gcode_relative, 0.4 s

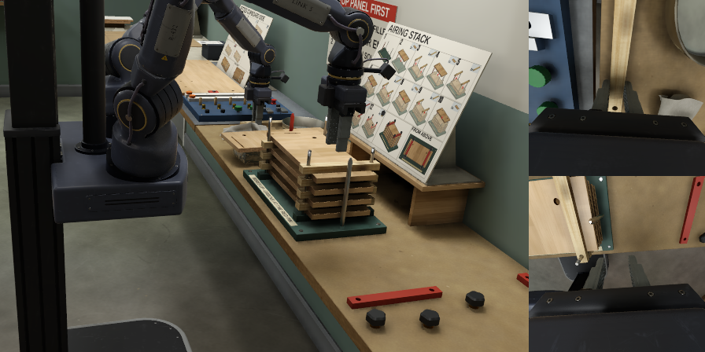R 402 -385 226, 0 0 -100, 1 -100 0, 36. L 525 433 17, 0 0 -100, 1 -100 0, 21. Base. Camera -154 -1463 606, 33 87 -36, 94 -33 8

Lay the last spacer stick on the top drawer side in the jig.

T2 G91 G1 X-5.3 Y-24.5 Z66.2 A0.0 B0.0 C0.0 S0.0
